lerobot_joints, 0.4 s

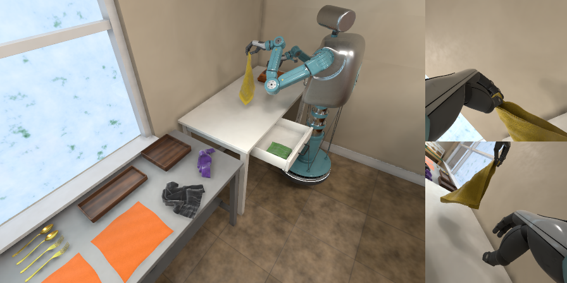R joints 27 30 -36 131 26 -61 18, 457 -54 1013, 37 30 -88, 68 56 47, 49, tips 15 15 124, 21 79 125, 4 79 125. L joints 56 33 -26 134 7 -103 42, 530 240 1212, 60 11 -79, -78 -15 -61, 0, tips 16 -47 121, 22 -54 125, 4 -54 124. Torso joints 341. Base. Camera -180 1668 1759, 46 -61 -65, -82 -57 -4
{"right_j1.pos": 27.5, "right_j2.pos": 30.2, "right_j3.pos": -35.5, "right_j4.pos": 130.9, "right_j5.pos": 25.8, "right_j6.pos": -60.6, "right_j7.pos": 17.8, "right_grip.pos": 51, "right_thumb_x.pos": 14.6, "right_thumb_y.pos": 15.0, "right_thumb_z.pos": 124.3, "right_index_x.pos": 21.3, "right_index_y.pos": 79.2, "right_index_z.pos": 125.4, "right_middle_x.pos": 4.0, "right_middle_y.pos": 79.2, "right_middle_z.pos": 124.9, "left_j1.pos": 55.8, "left_j2.pos": 32.7, "left_j3.pos": -26.4, "left_j4.pos": 133.8, "left_j5.pos": 7.0, "left_j6.pos": -103.0, "left_j7.pos": 42.0, "left_grip.pos": 0, "left_thumb_x.pos": 16.0, "left_thumb_y.pos": -47.0, "left_thumb_z.pos": 121.3, "left_index_x.pos": 21.8, "left_index_y.pos": -53.7, "left_index_z.pos": 125.2, "left_middle_x.pos": 3.7, "left_middle_y.pos": -53.6, "left_middle_z.pos": 124.0, "t1.pos": 341.1, "forward.pos": 0.0, "left.pos": 0.0, "turn_left.pos": 0.0}

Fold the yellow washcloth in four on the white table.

{"right_j1.pos": 27.5, "right_j2.pos": 30.2, "right_j3.pos": -35.5, "right_j4.pos": 130.9, "right_j5.pos": 25.8, "right_j6.pos": -60.6, "right_j7.pos": 17.8, "right_grip.pos": 51, "right_thumb_x.pos": 14.7, "right_thumb_y.pos": 15.5, "right_thumb_z.pos": 124.3, "right_index_x.pos": 21.3, "right_index_y.pos": 78.7, "right_index_z.pos": 125.5, "right_middle_x.pos": 4.1, "right_middle_y.pos": 79.4, "right_middle_z.pos": 124.8, "left_j1.pos": 55.8, "left_j2.pos": 32.7, "left_j3.pos": -26.4, "left_j4.pos": 133.8, "left_j5.pos": 7.0, "left_j6.pos": -103.0, "left_j7.pos": 42.0, "left_grip.pos": 0, "left_thumb_x.pos": 20.2, "left_thumb_y.pos": -76.8, "left_thumb_z.pos": 103.2, "left_index_x.pos": 18.7, "left_index_y.pos": -28.9, "left_index_z.pos": 111.9, "left_middle_x.pos": 4.8, "left_middle_y.pos": -42.6, "left_middle_z.pos": 118.0, "t1.pos": 341.1, "forward.pos": 0.0, "left.pos": 0.0, "turn_left.pos": 0.0}
